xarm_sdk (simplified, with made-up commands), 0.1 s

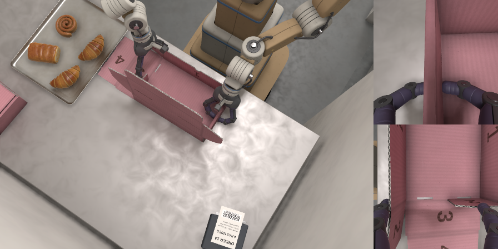R 424 -144 76, 14 25 -96, 99 -5 13, 126, tips 0 -75 146, 0 74 146. L 464 135 10, 52 2 -85, 1 -100 -2, 10, tips 0 15 130, 0 -11 130. Base. Camera 780 220 1360, -18 -12 -98, -53 85 -1
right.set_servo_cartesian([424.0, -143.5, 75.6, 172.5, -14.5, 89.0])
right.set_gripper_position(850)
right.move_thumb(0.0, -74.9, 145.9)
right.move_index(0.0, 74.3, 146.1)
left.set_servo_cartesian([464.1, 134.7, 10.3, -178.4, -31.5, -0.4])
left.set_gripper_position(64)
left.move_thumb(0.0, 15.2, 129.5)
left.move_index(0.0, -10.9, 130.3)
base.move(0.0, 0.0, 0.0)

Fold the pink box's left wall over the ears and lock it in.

right.set_servo_cartesian([420.7, -145.0, 68.5, 174.9, -14.2, 88.4])
right.set_gripper_position(792)
right.move_thumb(0.0, -74.3, 146.1)
right.move_index(0.0, 54.4, 151.8)
left.set_servo_cartesian([464.9, 135.2, 9.5, -178.1, -32.8, -0.6])
left.set_gripper_position(0)
left.move_thumb(0.0, 8.3, 125.6)
left.move_index(0.0, 1.3, 123.2)
base.move(-0.1, 0.0, 0.0)
